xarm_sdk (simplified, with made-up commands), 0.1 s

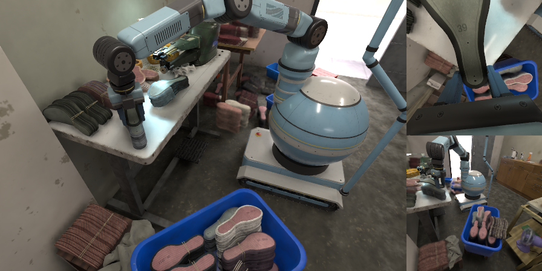R 671 739 880, 5 -8 -100, -74 -67 2, 50. Camera 257 1204 1336, 24 -69 -68, -94 -34 1
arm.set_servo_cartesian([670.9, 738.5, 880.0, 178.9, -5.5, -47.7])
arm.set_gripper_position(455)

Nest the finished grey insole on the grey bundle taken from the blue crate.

arm.set_servo_cartesian([671.6, 738.2, 874.5, 178.9, -5.6, -47.7])
arm.set_gripper_position(406)
